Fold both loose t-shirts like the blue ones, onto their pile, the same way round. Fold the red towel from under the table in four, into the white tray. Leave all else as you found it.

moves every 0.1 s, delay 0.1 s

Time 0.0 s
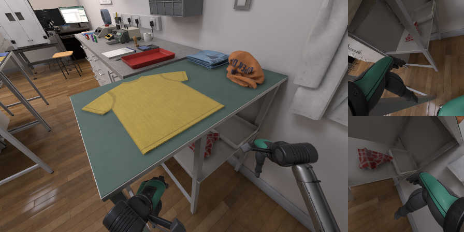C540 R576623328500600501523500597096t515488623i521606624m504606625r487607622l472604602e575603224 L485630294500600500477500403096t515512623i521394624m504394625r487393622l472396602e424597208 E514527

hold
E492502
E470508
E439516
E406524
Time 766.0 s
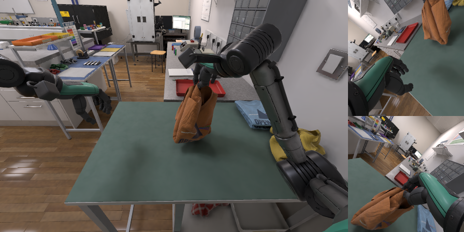C537 R524546353493593537484463591000t516549620i523560626m504555623r488553621l472555609e584575296 L446566339508599512448514416036t515479625i521427625m504427625r488427622l472425609e390558249 E486532

R485499501500496500500 B501501482
R484500502500496500500 B500502481
R482500502500496500500 B500502479
R481499500500496500500 L500499499 B500502478
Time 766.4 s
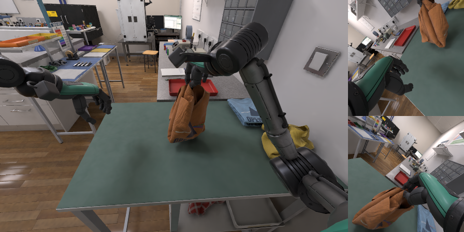C537 R518546354491593536478463590000t516549620i523560626m504555623r488553621l472555609e581575298 L446566339508599512448514416036t515479625i521427625m504427625r488427622l472425609e390558249 E486532

R481499501500496501500 B500502478
R481500501500495501500 B501502477
R481500500501495500500 B501502477
R481500501500496500500 B500502478
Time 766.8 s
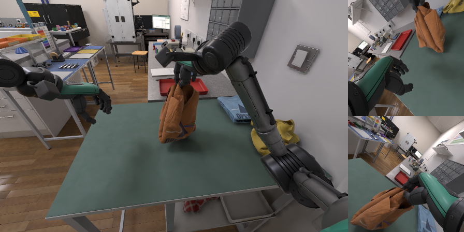C537 R508546355488593535472463588000t516549620i523560626m504555623r488553621l472555609e575574300 L446566339508599512448514416036t515479625i521427625m504427625r488427622l472425609e390558250 E486532

R482499500500496500500 B500502479
R483498498500496500500 B501502480
R485499499500496501500 B500501482
R486501500500497501500 B500501484
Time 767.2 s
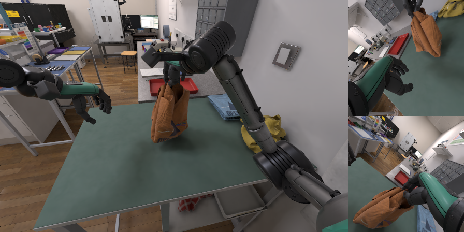C537 R501546355487593535467463587000t516549620i523560626m504555623r488553621l472555609e571573302 L446566339508599512448514416036t515479625i521427625m504427625r488427622l472425609e390558249 E486532

R489500499500497500500 B500501486
R491499498 B500501489
R492499499501498500500 B500501492
R495499499 B500501494
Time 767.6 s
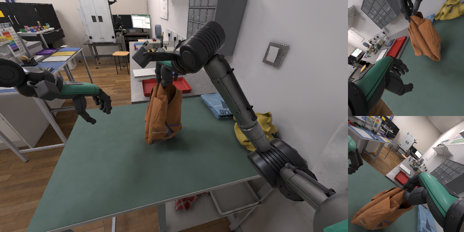C537 R495546354485593534463463585000t516549620i523560626m504555623r488553621l472555609e568573303 L446566339508599512448514416036t515479625i521427625m504427625r488427622l472425609e390558249 E486532

hold
hold
hold
hold
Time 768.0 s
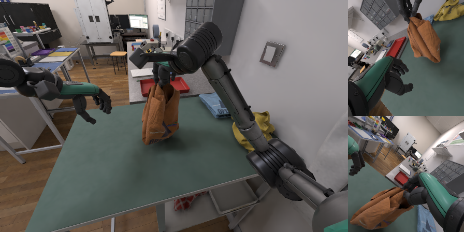C537 R494546354485593534462462585000t516549620i523560626m504555623r488553621l472555609e568573303 L446566339508599512448514416036t515479625i521427625m504427625r488427622l472425609e390558249 E486532

R500500500 L500499500
Re501499498 L500496500e502500500
R500501500e503497495 L500492499e504498500
Re505494493 L500488499e504494500
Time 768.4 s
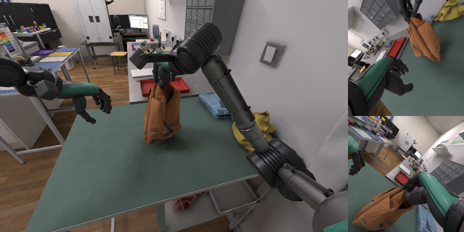C537 R494547354485593534462462585000t516549620i523560626m504555623r488553621l472555609e568573303 L446566340508599512448514416036t515479625i521427625m504427625r488427622l472425609e391558249 E486532

Re506493491 L501486499e505490499
Re507491489 L500484500e505487499
Re508490488 L500482500e505485499
Re508489487 L500482499e505484498
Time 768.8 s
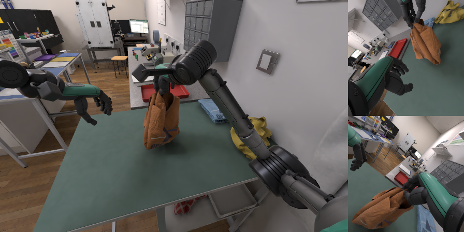C536 R494554357485593534462462585000t516549620i523560626m504555623r488553621l472555609e570577300 L445566342508599512448514416036t515479625i521427625m504427625r488427622l472425609e392560252 E486532

Re508488487 L500481500e505483498
R500500499e508487487 L500480500e505482499
Re507488488 L501482500e505484499
Re506489489 L500483500e504485499
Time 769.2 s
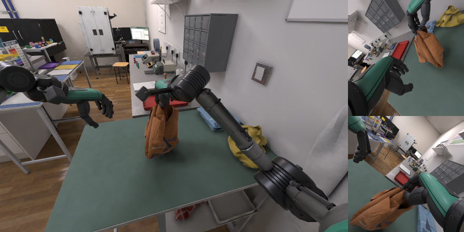C534 R493564360485593534462462585000t516549620i523560626m504555623r488553621l472555609e573581298 L444567345508599512449514415036t515479625i521427625m504427625r488427622l472425609e394562254 E486532

Re505490491 L500485500e504487499
R500499500e504491493 L500488500e503489499
Re503493495 L500491500e503493500
L500493500e503496500
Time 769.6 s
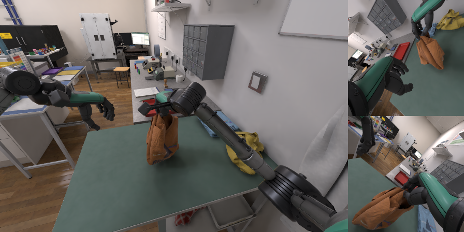C534 R492571361484593534462462585000t516549620i523560626m504555623r488553621l472555609e574584296 L444568346508599512449514415036t515479625i521427625m504427625r488427622l472425609e395565256 E486532

Le503500501
hold
L500500500
hold
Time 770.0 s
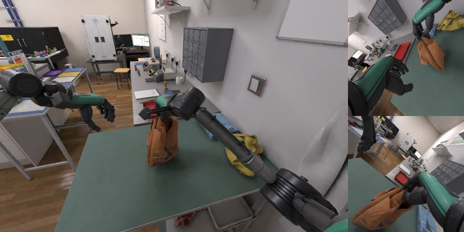C533 R492573362485593534462463585000t516549620i523560626m504555623r488553621l472555609e574585296 L444569347508599512449514415036t515479625i521427625m504427625r488427622l472425609e396566256 E486532

hold
hold
E501502
E511516
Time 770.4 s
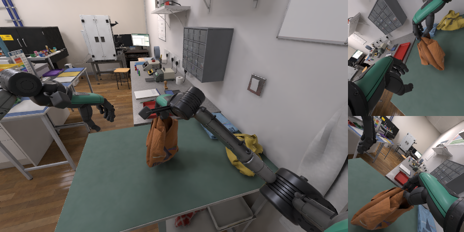C533 R492573362485593534462462585000t516549620i523560626m504555623r488553621l472555609e574585296 L444568347508599512449514415036t515479625i521427625m504427625r488427622l472425609e396566256 E486532

E527536
E537550
E533544
hold
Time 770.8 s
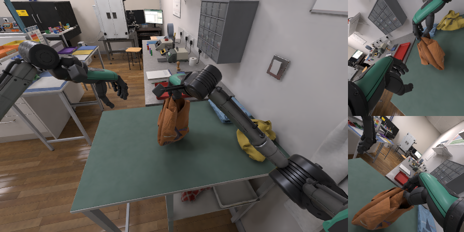C543 R509569364489593536473462589000t516549620i523560626m504555623r488553621l472555609e582581289 L459565355509599511438514423036t515479625i521427625m504427625r488427622l472425609e400563271 E493542

hold
hold
hold
hold
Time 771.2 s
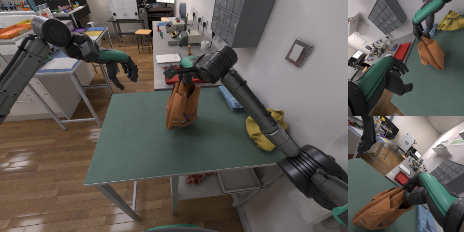C546 R513568364490593536476462590000t516549620i523560626m504555623r488553621l472555609e584580287 L463564357509599511436514425036t515479625i521427625m504427625r488427622l472425609e401562275 E495544

hold
hold
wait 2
Re494505498
Re483513494
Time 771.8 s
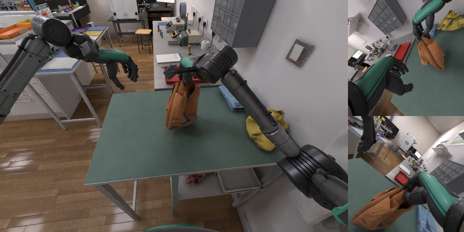C546 R513568364490593536476462590000t516549620i523560626m504555623r488553621l472555609e583581286 L463564357509599511436514425036t515479625i521427625m504427625r488427622l472425609e401562275 E495544

R500499499e476518491
Re473518491
Re477514492
R500500500
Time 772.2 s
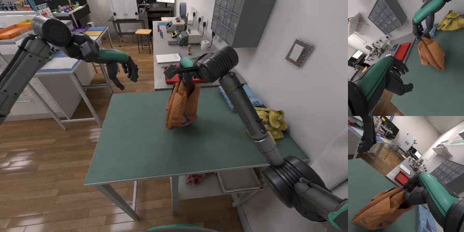C546 R513568364490593536476462590000t516549620i523560626m504555623r488553621l472555609e575587283 L463564357509599511436514425036t515479625i521427625m504427625r488427622l472425609e401562275 E495544

hold
hold
hold
hold
R496499500500504500500 L497503499
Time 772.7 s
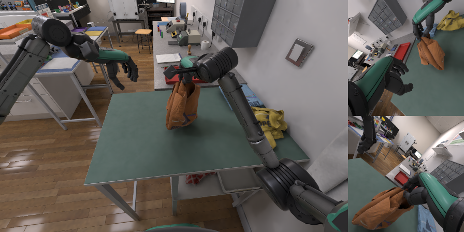C546 R513568364490593536476462590000t516549620i523560626m504555623r488553621l472555609e572589282 L463564357509599511436514425036t515479625i521427625m504427625r488427622l472425609e401562275 E495544

R493500500500508500500 L495506498500501500500
R492500501500510500500 L494506498
R491500501500510500500 L494506498500501500500
R491500500501510499500e491495507 L494507498500501500500
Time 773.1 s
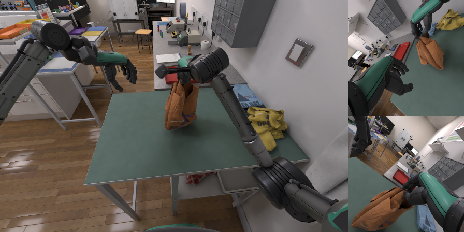C546 R511569364494593537485463592000t516549620i523560626m504555623r488553621l472555609e568589283 L461566357509599511435514425036t515479625i521427625m504427625r488427622l472425609e400563273 E495544

R492501500500510499500e497491511 L494507498500501500500
R493501501500510500500e500489513 L494506498500501500500
R493500501500510500500e499488513 L495507498500501500500
R492500501500510500500e497487513 L495507499500501500500
